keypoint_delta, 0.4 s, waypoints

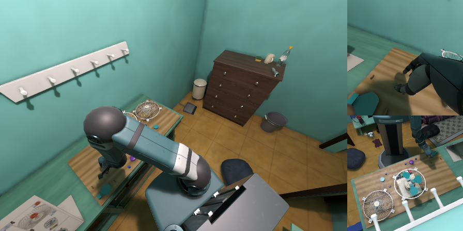R -434 768 208, -32 90 -29, -74 -4 67, 23, tips 15 21 124, 15 73 126, 6 44 74. Base. Camera 1666, 0 77 64, 100 0 0

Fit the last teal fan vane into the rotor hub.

R498573401490478466493482456t500500500i500500500m500499500
